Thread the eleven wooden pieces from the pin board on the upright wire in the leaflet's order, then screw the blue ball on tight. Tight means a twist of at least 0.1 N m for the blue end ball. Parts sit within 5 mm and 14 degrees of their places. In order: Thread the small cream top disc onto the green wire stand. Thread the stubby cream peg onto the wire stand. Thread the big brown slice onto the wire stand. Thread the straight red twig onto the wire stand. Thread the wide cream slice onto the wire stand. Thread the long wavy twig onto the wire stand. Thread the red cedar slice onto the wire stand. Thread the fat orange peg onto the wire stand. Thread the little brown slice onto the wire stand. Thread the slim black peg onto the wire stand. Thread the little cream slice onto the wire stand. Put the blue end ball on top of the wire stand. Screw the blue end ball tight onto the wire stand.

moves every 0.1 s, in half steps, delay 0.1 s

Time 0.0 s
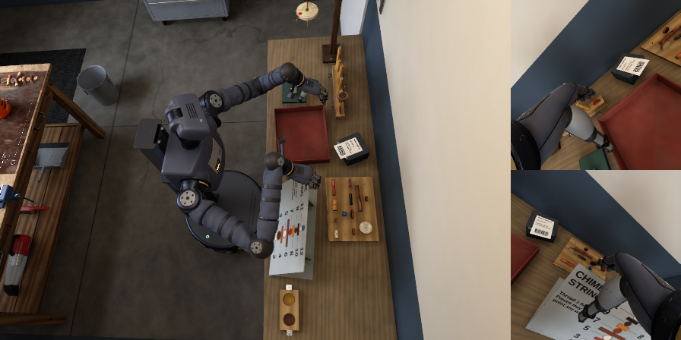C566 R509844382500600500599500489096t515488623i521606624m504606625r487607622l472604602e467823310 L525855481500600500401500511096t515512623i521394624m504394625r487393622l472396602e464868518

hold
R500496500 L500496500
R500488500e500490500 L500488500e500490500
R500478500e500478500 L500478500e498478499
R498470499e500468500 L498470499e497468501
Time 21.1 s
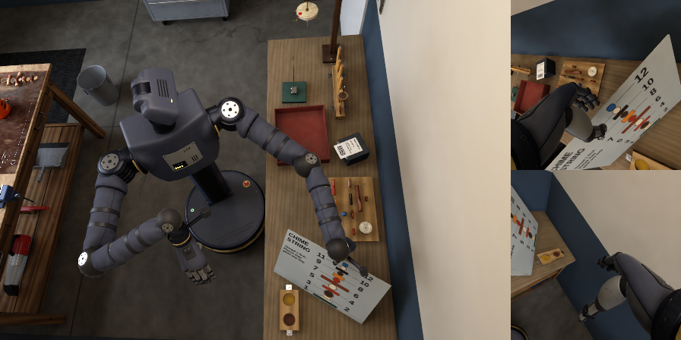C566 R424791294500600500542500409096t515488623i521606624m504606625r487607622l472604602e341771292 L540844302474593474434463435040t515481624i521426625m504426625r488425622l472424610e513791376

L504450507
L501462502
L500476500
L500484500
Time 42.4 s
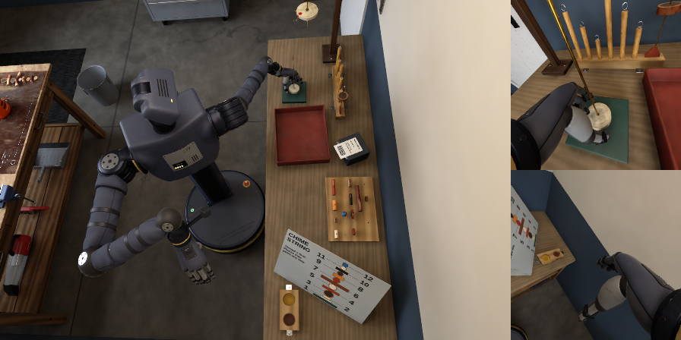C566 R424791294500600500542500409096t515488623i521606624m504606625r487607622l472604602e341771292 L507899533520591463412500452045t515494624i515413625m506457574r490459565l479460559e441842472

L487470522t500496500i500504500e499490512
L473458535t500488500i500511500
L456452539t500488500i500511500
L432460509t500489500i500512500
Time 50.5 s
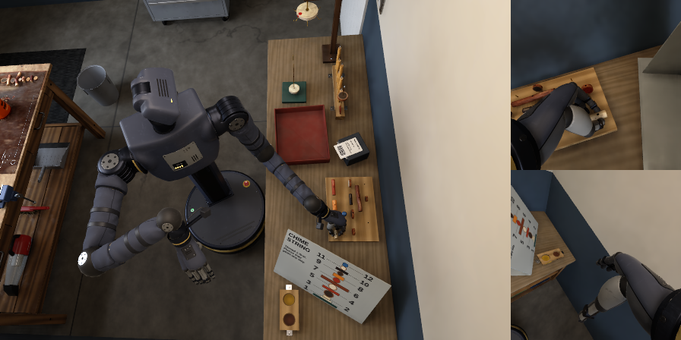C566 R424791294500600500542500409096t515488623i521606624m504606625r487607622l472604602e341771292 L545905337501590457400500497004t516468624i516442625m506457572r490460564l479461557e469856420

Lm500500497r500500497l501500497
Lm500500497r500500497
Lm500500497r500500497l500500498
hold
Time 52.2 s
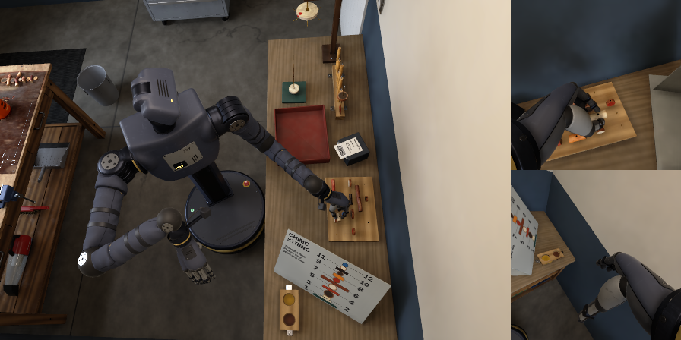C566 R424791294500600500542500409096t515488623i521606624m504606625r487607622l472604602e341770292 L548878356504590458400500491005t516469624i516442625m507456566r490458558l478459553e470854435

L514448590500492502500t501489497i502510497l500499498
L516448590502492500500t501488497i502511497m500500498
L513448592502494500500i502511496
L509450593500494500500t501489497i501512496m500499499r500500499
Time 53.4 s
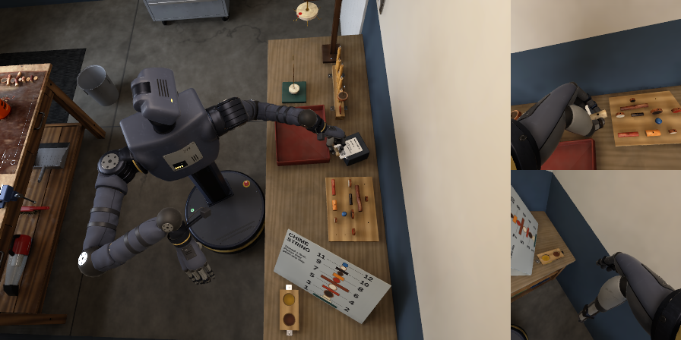C566 R424791294500600500542500409096t515488623i521606624m504606625r487607622l472604602e341771292 L546849420511591459404500474005t516468624i516442626m507455563r490457556l478458551e455843471

L469476597500492500500t501490497i502510497
L469476597500492500500t501492498i502508498
L471476598500492500500t501493498i501507498
L471476598500492502500t500495499i500505498m500501501r500500501l501501501
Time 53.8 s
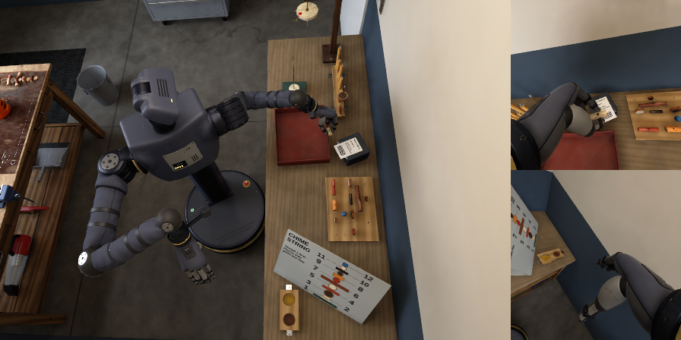C566 R424791294500600500542500409096t515488623i521606624m504606625r487607622l472604602e341771292 L539844442514590460405500468005t516468624i516441626m507455563r490457556l478458551e441837478

L469476597500492502500m500501502r500500502l501501502
L469476597500492500500m500501503r500501502
L471476598500492500500r500501502
L471474598502492500500e471490501
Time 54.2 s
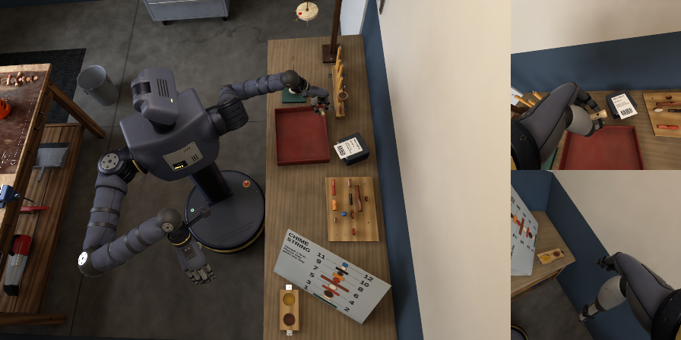C566 R424791294500600500542500409096t515488623i521606624m504606625r487607622l472604602e341771292 L533838464516590460407500462005t515468624i516441626m507456566r490458558l479459553e430830483

L470474600502492500500e487510487
L471478598500494500500e497514487
L471478598500494500500t501493498i501507498e506512491
L469476597500492500500t501492498i501509498m500500499r500499499e516510494
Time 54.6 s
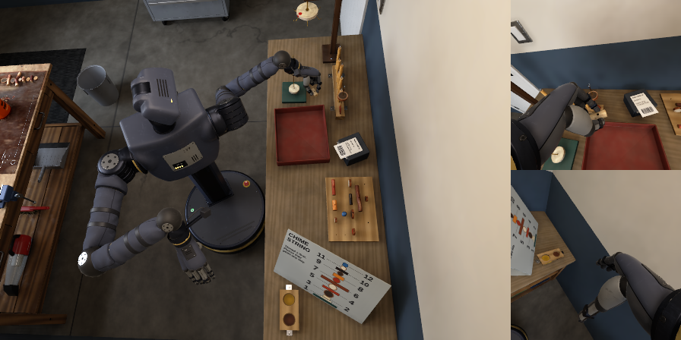C566 R424791294500600500542500409096t515488623i521606624m504606625r487607622l472604602e341771292 L526833486518591462410500457005t516468624i516441626m507456566r490458559l479459553e429832480

L467478597500492500500t501491497i501510497m500499498r500499498l500500499e516502502
L467482595500492502500t501490497i502511496e503486513
L467486589t501489497i502512496m500499498r499499498l500499498e493476521
L466492582502498500500i502511496
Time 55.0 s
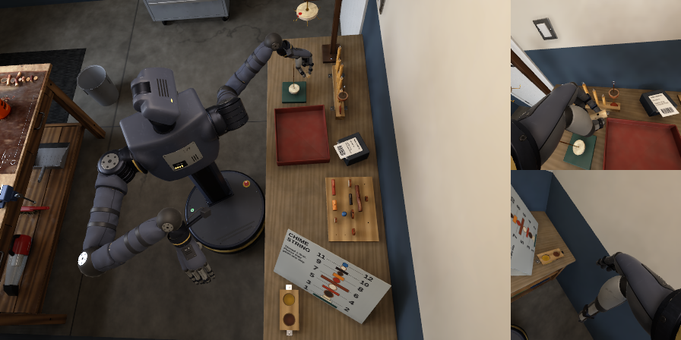C566 R424791294500600500542500409096t515488623i521606624m504606625r487607622l472604602e341770292 L519828507520590462412499453005t516468624i516442625m507455564r490457557l478459552e430830482

L465498578
L463500578
L464502576
L465502570
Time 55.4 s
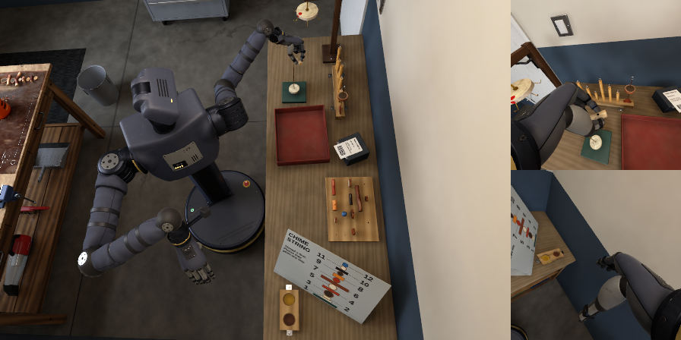C566 R424791294500600500542500409096t515488623i521606624m504606625r487607622l472604602e341771292 L511828524520590462412500453005t516468624i516442625m507455563r489457556l478458551e428824487

L473502555
L483502537
L491500519
Lt501492498i501507498
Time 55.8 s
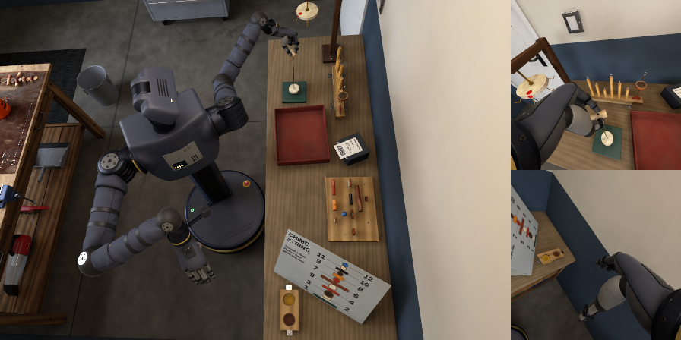C566 R424791294500600500542500409096t515488623i521606624m504606625r487607622l472604602e341771292 L506829533520591463412500453005t516468624i516442625m507455563r489457556l478458551e427821489

Lt501495499i500504499m500501501l500500501
Lm500501502r500501502l501501502
Lm500501503
Lr500501502l501501502
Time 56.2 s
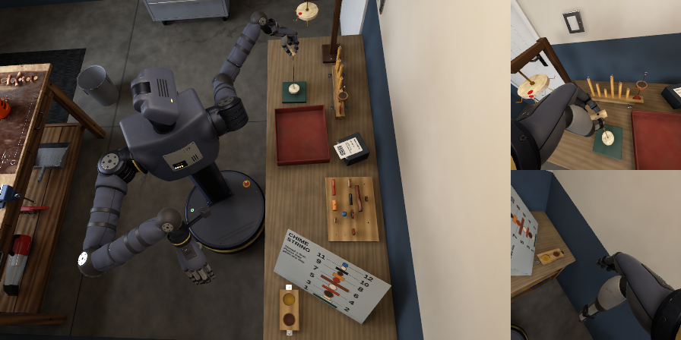C566 R424791294500600500542500409096t515488623i521606624m504606625r487607622l472604602e341771292 L506829533520591463412500452005t516469624i516441626m507456565r490458558l478459553e427821489

L500502500
L502502500
hold
hold
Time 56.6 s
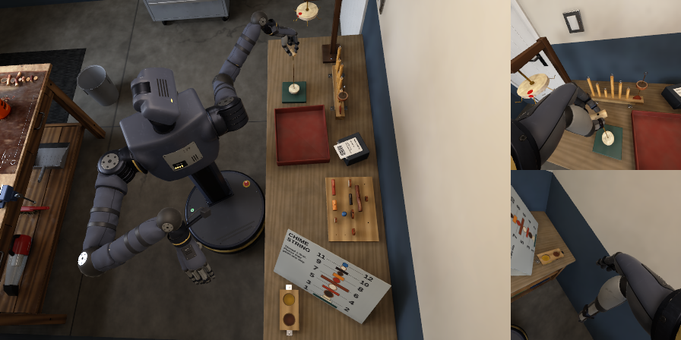C566 R424791294500600500542500409096t515488623i521606624m504606625r487607622l472604602e341771292 L507829533520591463412500452005t516469624i516441626m507456566r490458559l479459554e427821489

hold
L500506500
L500510498
L500512498
L500512500
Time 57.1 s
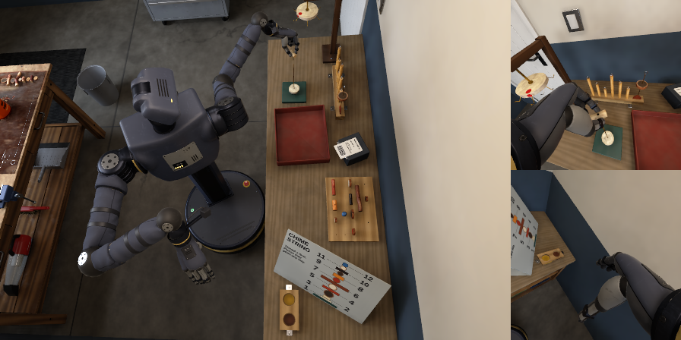C566 R424791294500600500542500409096t515488623i521606624m504606625r487607622l472604602e341771292 L507831533520591463412500452005t516469624i516441626m507456566r490458559l479459554e427822488

L500512502
L500510500
L500506500
hold
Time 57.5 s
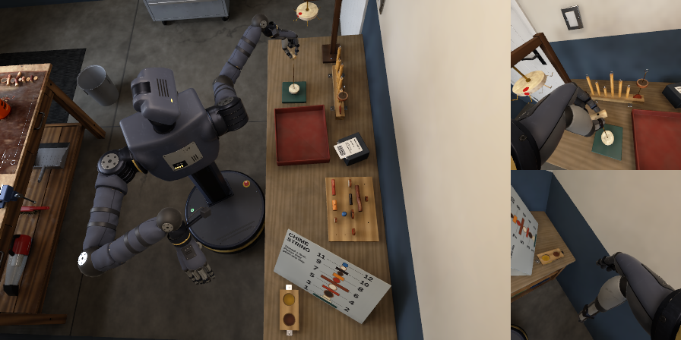C566 R424791294500600500542500409096t515488623i521606624m504606625r487607622l472604602e341771292 L507833533520591463412500452005t516469624i516441626m507456566r490458559l479459554e427823488

hold
L500512500e506510493
L500528500
L500548500
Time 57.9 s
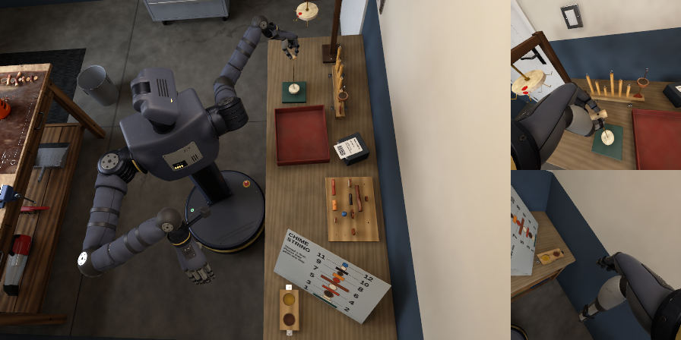C566 R424791294500600500542500409096t515488623i521606624m504606625r487607622l472604602e341770292 L507836533520591463412500452005t516469624i516441626m507456566r490458559l479459554e428825486

L500564500
L500580500
L500590500
L500594500
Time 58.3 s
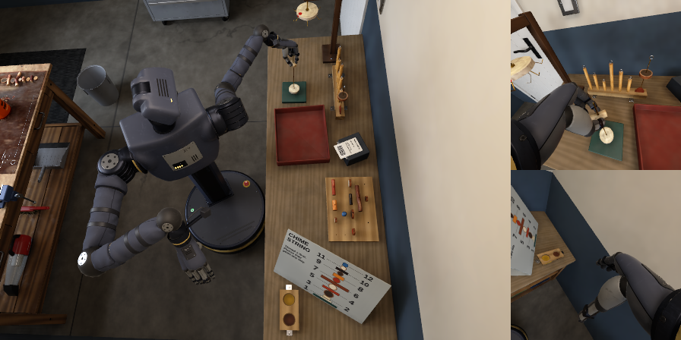C566 R424791294500600500542500409096t515488623i521606624m504606625r487607622l472604602e341770292 L507853533520591463412500453005t516469624i516441626m507456566r490458559l479459554e428831481

L500594500t500493498i501507498
L500594500t500494498i501506498e514530475
L500592500t500493498i501507498e518528477
L500592500t500492498i501508498m500500499r500500499l500500499e519522482
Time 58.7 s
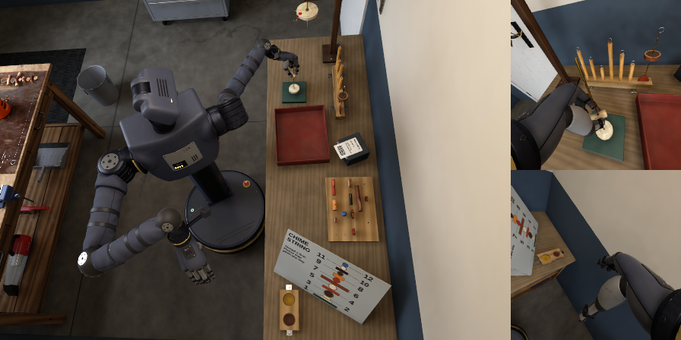C566 R424791294500600500542500409096t515488623i521606624m504606625r487607622l472604602e341771292 L507874533520590462412500453005t516469624i516442626m507456566r490458559l479459554e431837476

L500588500t500490497i501509497m500499498r500499498l500499498
L500578500t501489497i502510496
L500564500t501488497i502511496m500499498r500499498
L500546500
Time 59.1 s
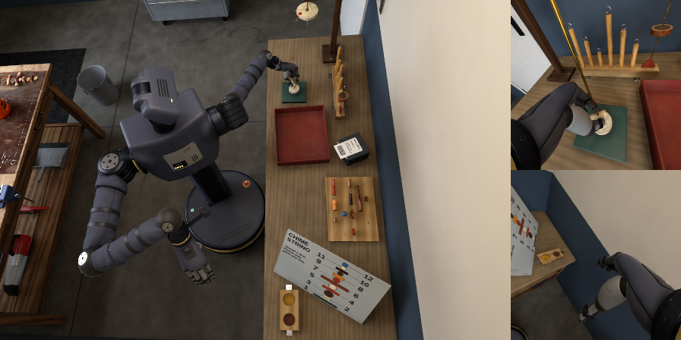C566 R424791294500600500542500409096t515488623i521606624m504606625r487607622l472604602e341771292 L507892533520590462412500453005t515468624i516442625m507455564r490457557l478459552e436839474

L498530500t501491498i501508498
L500516500t500497499i500503499m500500501r500500501
Lt500501500i500500499
L500502500t500502500i500498500
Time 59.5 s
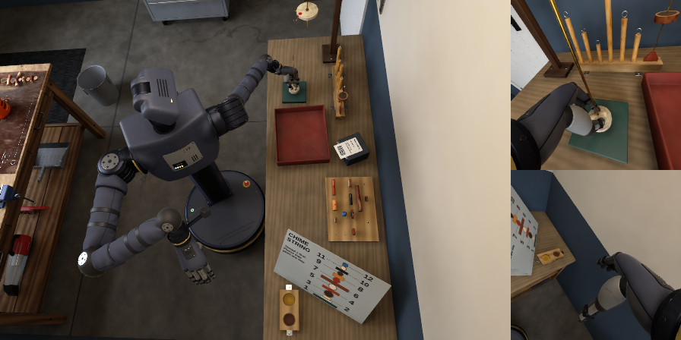C566 R423791294500600500542500409096t515488623i521606624m504606625r487607622l472604602e341771292 L507896533520591463412500452006t516469624i516441626m507455564r490457557l478458552e437840474

Lt500504500i500497500
Lt500505500i500496500
Lt499508500i499491500m500502504r500500502l501502502
Lt499508500i499490500m500501504r500503504l501502503
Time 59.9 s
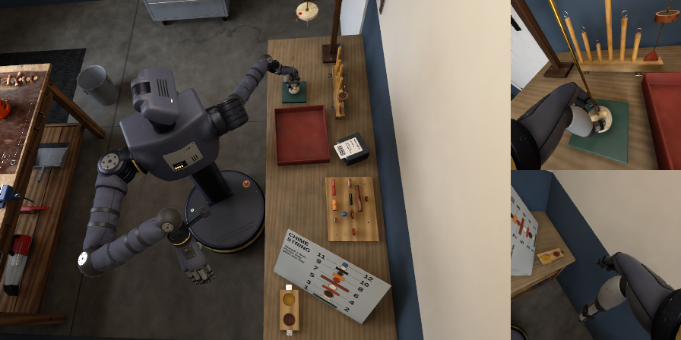C566 R424791294500600500542500409096t515488623i521606624m504606625r487607622l472604602e341771292 L507896533520591463412500452012t516473624i516437625m507455565r490457558l478459552e437840474

Li499492500m500503505r500501504l501502504
Lt499504500i499495500m499502504l500501505
Lt499499500i500499500m499500506r500501505l500500505
Lt500495500i501503500m500499503l500500503
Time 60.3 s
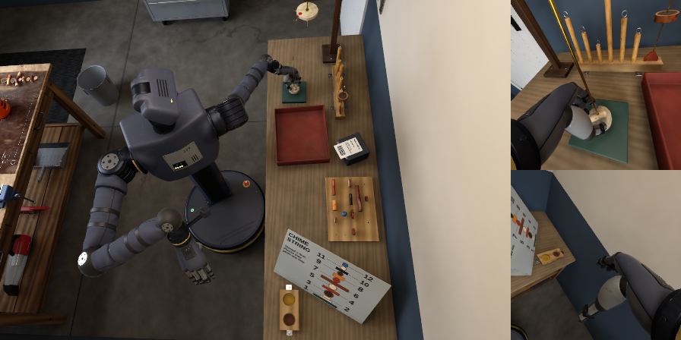C566 R424791294500600500542500409096t515488623i521606624m504606625r487607622l472604602e341771292 L507896533520591463412500452019t515478624i515430625m506458572r490459563l479461558e437840474

Lt500490499i501508499m500499499r500501500l500499499
Lt500487498i501511498m500500497r500500497l501500497
Lt500490498i501509498m500500497l501499497
L500498502t499506501i499495501m500500502r500500502l500500502
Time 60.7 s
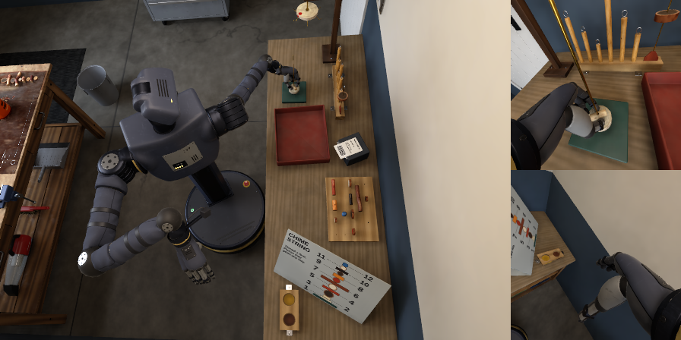C566 R424791294500600500542500409096t515488623i521606624m504606625r487607622l472604602e341771292 L507896533520591463412500452004t516467623i516439624m506457570r490460563l479461557e437840474

L495484511t499509502i498492502m500500502r500500502l500500502
L486472523t499504501i499496501m500499503r500500503l500501503
L465468535t500494499i500505499m500499501r500499500l501500500
L444470536t500498500i500502500m500500502r500500501l500500501
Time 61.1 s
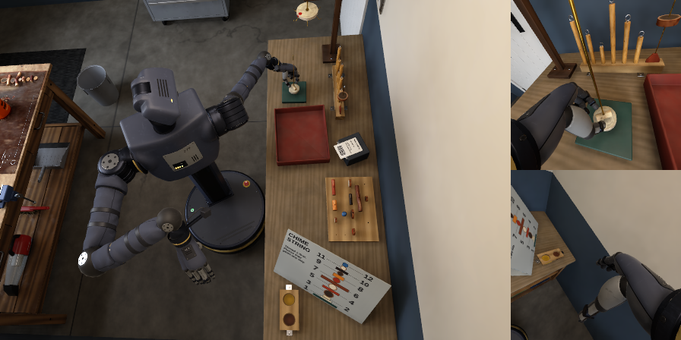C566 R424791294500600500542500409096t515488623i521606624m504606625r487607622l472604602e341771292 L503891538520591463412500452012t515472624i515434625m506456573r490460565l479461559e435837477

L425476503
L417480460e436526448
L431482426e451550419
L459482412500504500500e480556409
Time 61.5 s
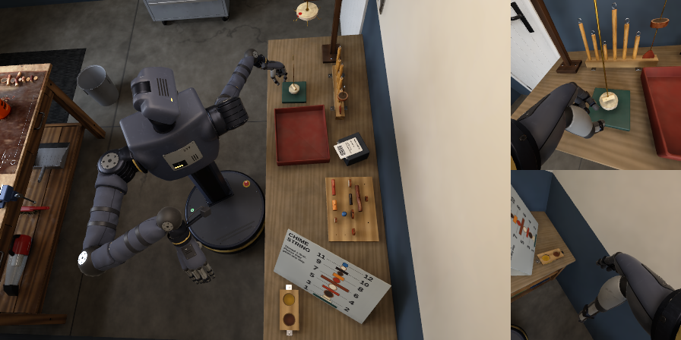C566 R423791294500600500542500409096t515488623i521606624m504606625r487607622l472604602e341770292 L487886532520591463412500452011t515472624i515435625m507457574r490460566l478461560e424841468

L504486406498508500500e518556414
L543490407498508500500e551552422
L561492410498508501500e570548422
L563492408498508501500e571538426
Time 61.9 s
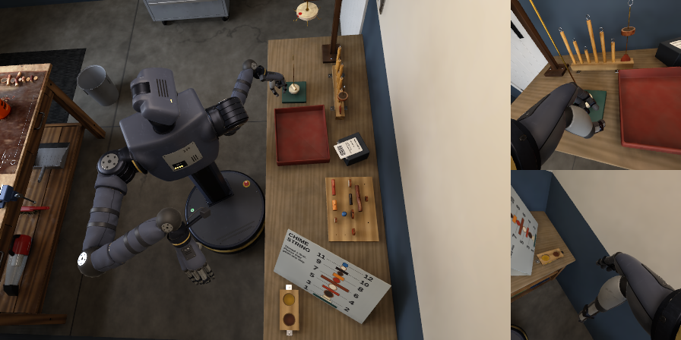C566 R424791294500600500542500409096t515488623i521606624m504606625r487607622l472604602e341770292 L492883511518591462410500457011t515472624i515435625m507457574r490460566l478461560e432853449

L561492408498508500500e556528429
L559492407500508500500e541520432
L557494407500510500500e537514433
L557496407498510500500e530510433
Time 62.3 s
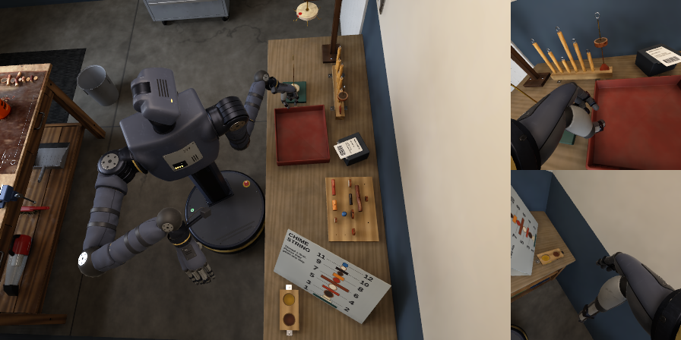C566 R424791294500600500542500409096t515488623i521606624m504606625r487607622l472604602e341770292 L505882490516591461407500463011t515472624i515435625m507457574r490460566l478461560e443858433

L557498407498508500500e533506430
L556498404500508500500e536504426
L556498404500508500500e536498424
L554500404500508500500e544492420
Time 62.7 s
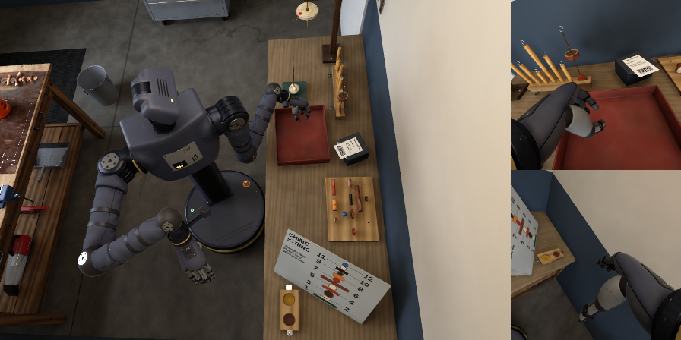C566 R424791294500600500542500409096t515488623i521606624m504606625r487607622l472604602e341771292 L518881469513591460405500468011t515472624i515435625m507457574r490460566l478461560e450859417

L553500406500508500500e546486418
L553500406500508500500e547478416
L555500406500508500500e542472418
L555500406500508500500e540466417
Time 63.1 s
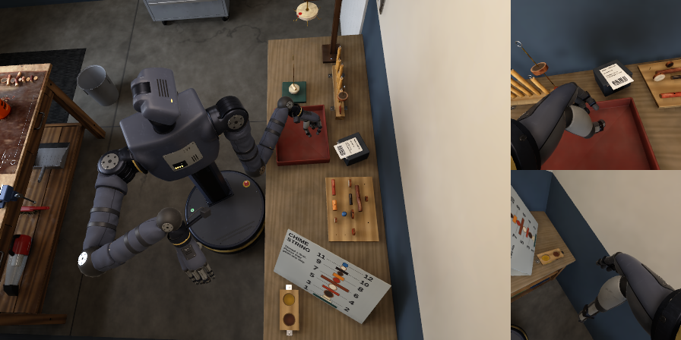C566 R424791294500600500542500409096t515488623i521606624m504606625r487607622l472604602e341770292 L530881448511591459403500474011t515472624i515435625m507457574r490460566l478461560e460854398

L553498406500508500500e540458417
L553498406498508500500e542450418
L552500403498508500500e540442419
L552502403500508500500e533440422
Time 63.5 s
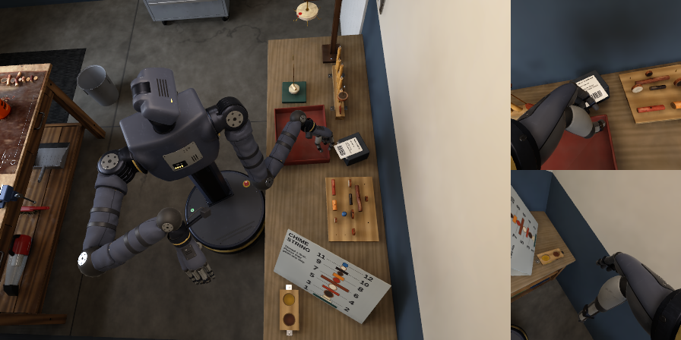C566 R424791294500600500542500409096t515488623i521606624m504606625r487607622l472604602e341770292 L541881426508590458402500480011t515472624i515435625m507457574r490460566l478461560e469843380

L548502402502508500500e533430423
L544502401500508500500e535418424
L541504399500508500500e533410430
L539506398500508500500e529408439
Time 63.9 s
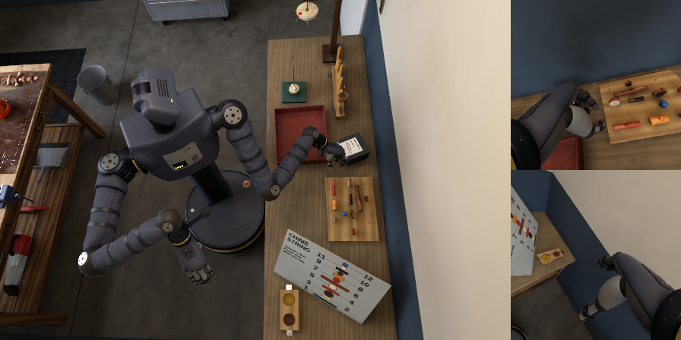C566 R424791294500600500542500409096t515488623i521606624m504606625r487607622l472604602e341771292 L551882404505590458401500486011t515472624i515435625m507457574r490460566l478461560e477826363

L535508397500508500500e525410448
L531508396500508498500e516418459
L529508396502508500500e508430467
L526510397502506500500e508436475
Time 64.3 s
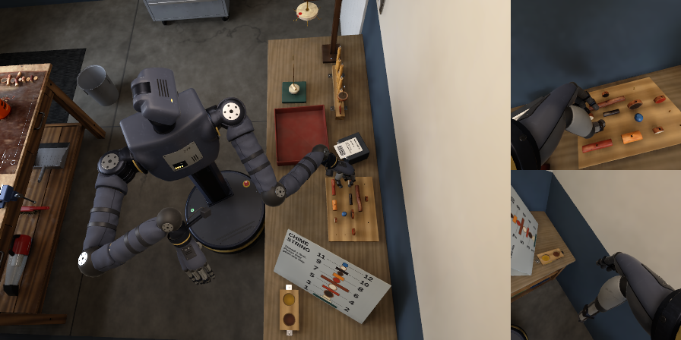C566 R424791294500600500542500409096t515488623i521606624m504606625r487607622l472604602e341771292 L558884381503591458400500493011t515472624i515435625m507457574r490460566l478461560e481808354

L522516409500506500500e505462487
L520520427500506500500e499488496
L511522453500504500500e498502500
L505522479
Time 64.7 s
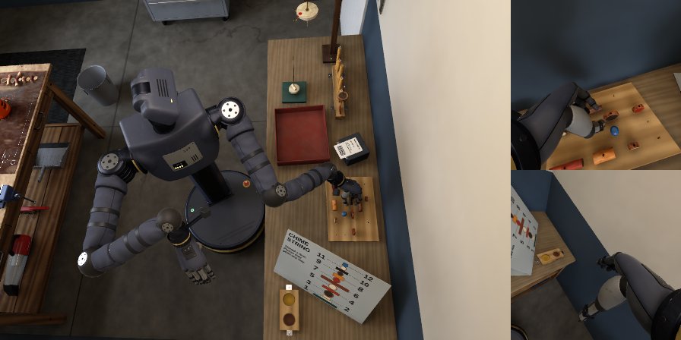C566 R424791294500600500542500409096t515488623i521606624m504606625r487607622l472604602e341771292 L562888364501591458400500497011t515472624i515435625m507457574r490460566l478461560e481803352

L501518494
L500512498
hold
hold
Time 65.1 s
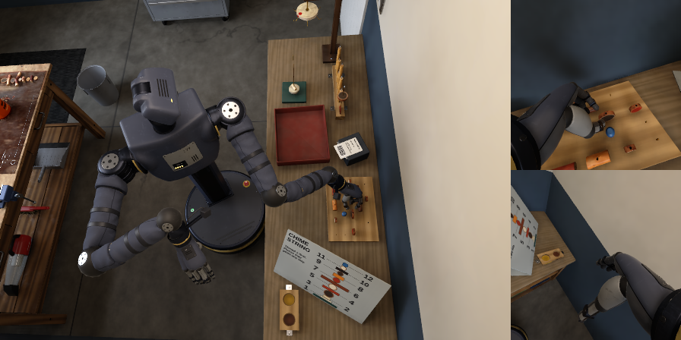C566 R424791294500600500542500409096t515488623i521606624m504606625r487607622l472604602e341771292 L563891363501591458400500497011t515472624i515435625m507457574r490460566l478461560e481805353

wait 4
L498498500
hold
hold
hold
L504506493500496500500
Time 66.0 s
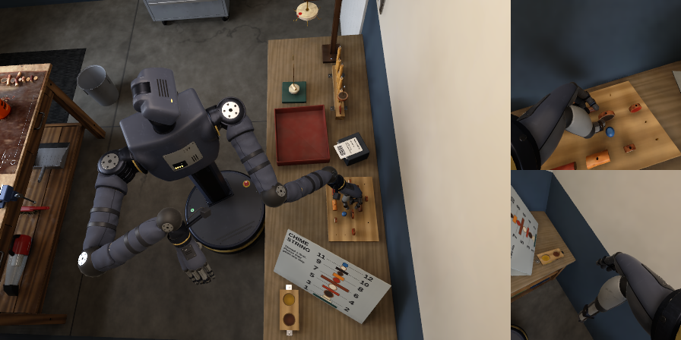C566 R424791294500600500542500409096t515488623i521606624m504606625r487607622l472604602e341771292 L562891363501591458400500497011t515472624i515435625m507457574r490460566l478461560e481805353

L506514485500490500500
L504518482500488500500
L504520482500488500500e500494498
L503524488e507500504
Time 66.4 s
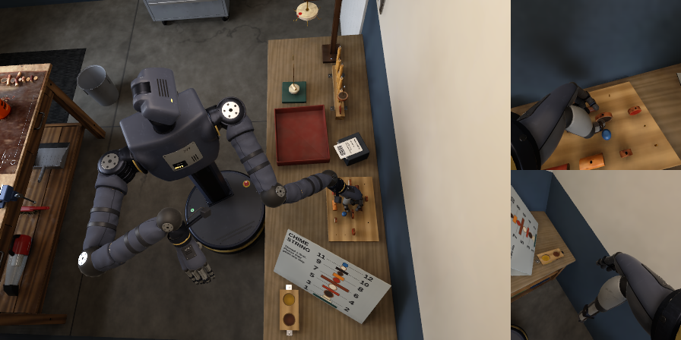C566 R424791294500600500542500409096t515488623i521606624m504606625r487607622l472604602e341771292 L564894360504591458401500490011t515472624i515435625m507457574r490460566l478461560e481805352

L503526495e504510507
L502526500
L501520502
L500512502
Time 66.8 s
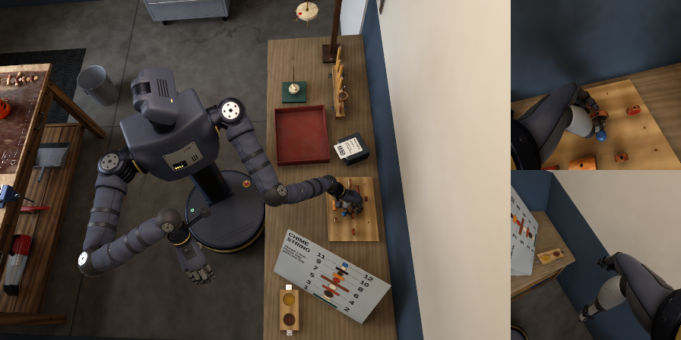C566 R424791294500600500542500409096t515488623i521606624m504606625r487607622l472604602e341771292 L564900359505591458401500488011t515472624i515435625m507457574r490460566l478461560e482808354

hold
hold
Lt500496500i500504500
Li500505500
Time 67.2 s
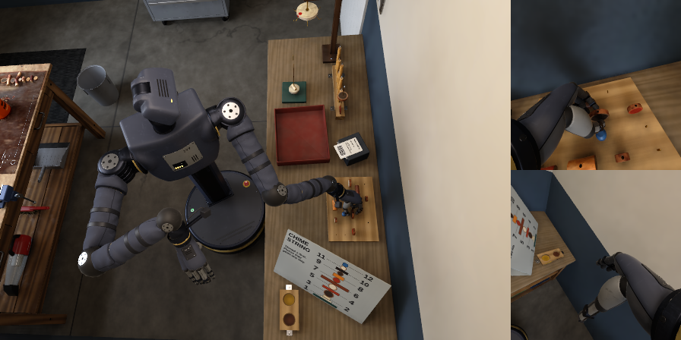C566 R424791294500600500542500409096t515488623i521606624m504606625r487607622l472604602e341771292 L564901359505591458401500488010t515471624i515435625m507457574r490460566l478461560e482808355

Lt500495500i500505500
Lt500496500i501505500
Lt500496500i501505500
Lt500496500i501505500
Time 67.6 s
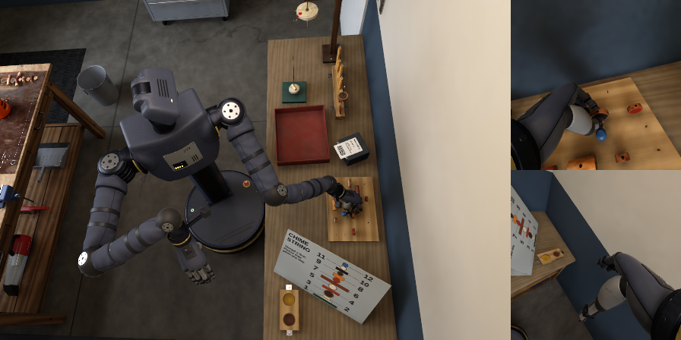C566 R424791294500600500542500409096t515488623i521606624m504606625r487607622l472604602e341771292 L564901359505591458401500488001t515466624i516442626m507457575r490460566l478461560e482808355

Lt500495500i500506500
Lt501494498i501506498m500500499l501500499
Lt501488496i502512495m500500497r500500497l501500497
Lt502483493i503517492
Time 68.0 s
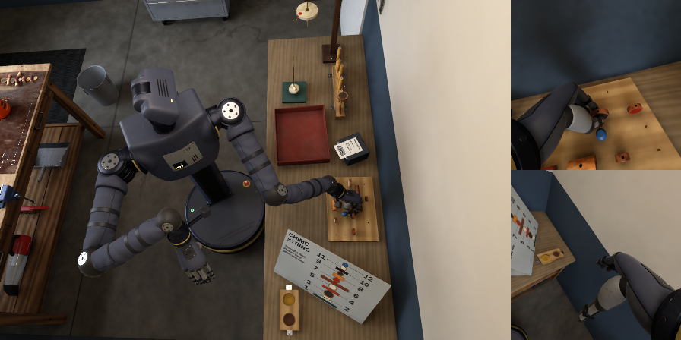C566 R424791294500600500542500409096t515488623i521606624m504606625r487607622l472604602e341771292 L564901359505591458401500488000t515464625i516444626m507457573r490460565l479461559e482808355

Li503516493m500500497r500500497l501500497
Lt502482494i503517493m500500497r500500497l501500497
Lm500500497r500500497
Lm500500497r500500497l500500498
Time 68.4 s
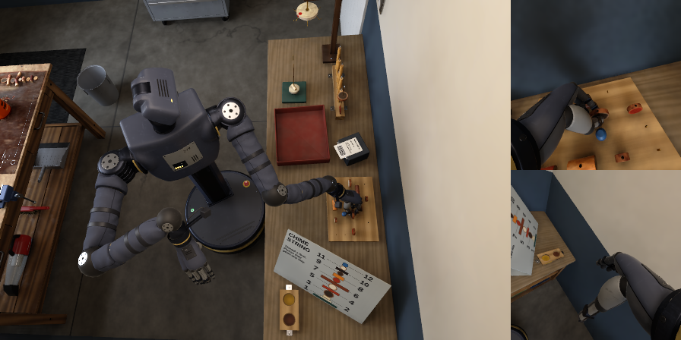C566 R424791294500600500542500409096t515488623i521606624m504606625r487607622l472604602e341771292 L564901359505591458401500488000t515464624i516444625m507457569r490460561l479461555e482808355

Lm500500497r500500497l500500498
hold
Lm500500497r500499498l500499498
L500498500
L500488500
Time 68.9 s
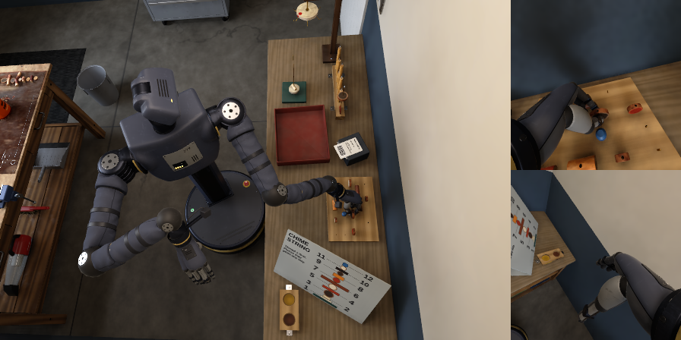C566 R424791294500600500542500409096t515488623i521606624m504606625r487607622l472604602e341771292 L564901359505591458401500488000t515464624i516444625m507456565r491460557l479460552e482808354

L500474500m500499498r499499499l500499499
L498456501
L496440507500498498500e500450482
L488434532m500499499r500498499l500499500e506442483
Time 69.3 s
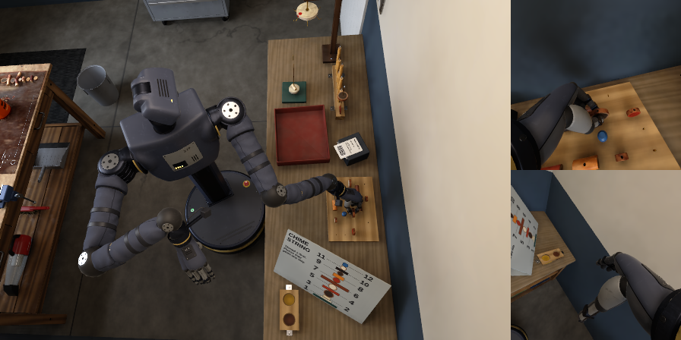C566 R424791294500600500542500409096t515488623i521606624m504606625r487607622l472604602e341770292 L564892360506591458401501487000t515464624i516444625m507455563r490459557l478459551e481801351

L479436561500496500500e507454489
L472446582500494502500e513464497
L471454590500494502500e520470503
L470460594500494502500e523482507
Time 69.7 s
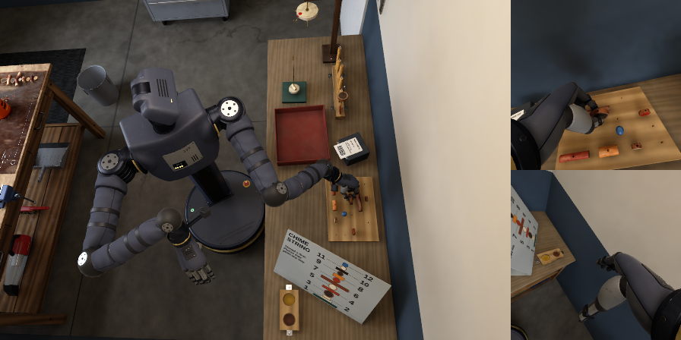C566 R424791294500600500542500409096t515488623i521606624m504606625r487607622l472604602e341771292 L558879376507591458401500483000t515464624i516444625m507454563r490457556l478458551e484792350

L470462594500494500500e524494512
L468462593500492500500e525498514
L468460593500492500500e532504522
L470460592500494500500e535508525
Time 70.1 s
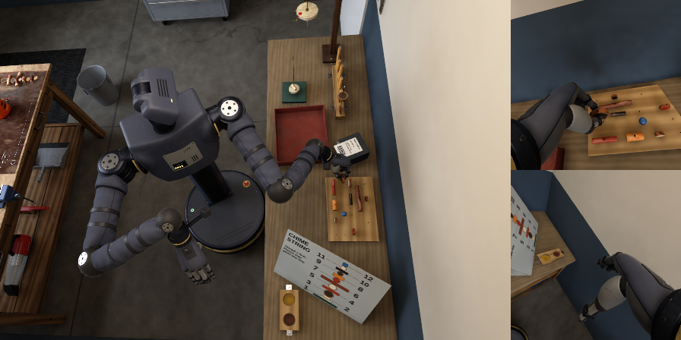C566 R424791294500600500542500409096t515488623i521606624m504606625r487607622l472604602e341770292 L551870397510591459403501477000t515464624i516444625m507454563r490457556l478458551e489792353

L470462594500494502500e544506531
L470462594500494502500e548510538
L470460594500494500500e549514545
L468460593500494500500e552516551
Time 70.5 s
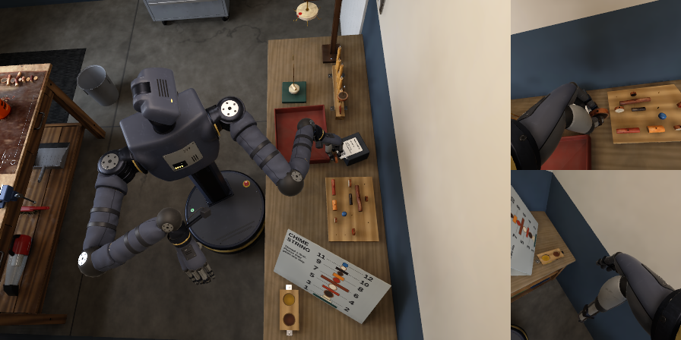C566 R424791294500600500542500409096t515488623i521606624m504606625r487607622l472604602e341770292 L545861418512591460404500473000t515464624i516444625m507454563r490457556l478458551e499794361

L468460593500494500500e554520560
L468462593498494500500e556522569
L470460592498494500500e555518579
L470460592500494502500
